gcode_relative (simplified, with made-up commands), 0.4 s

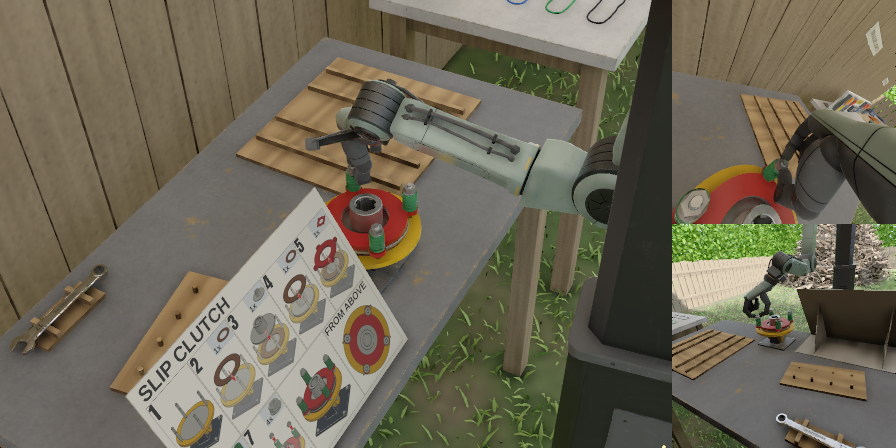R 227 547 141, 5 4 -100, 87 49 6, 5, tips 18 38 130, 24 70 131, 8 54 76, -14 51 67. Base. Camera -866 82 1149, 66 31 -69, 37 -93 -6

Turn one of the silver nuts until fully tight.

G91 G1 X-0.1 Y-0.9 Z0.0 A0.0 B0.1 C-6.5 S0.0
M100 (thumb) 1.0 0.2 -0.1
M100 (index) 0.2 0.2 1.0
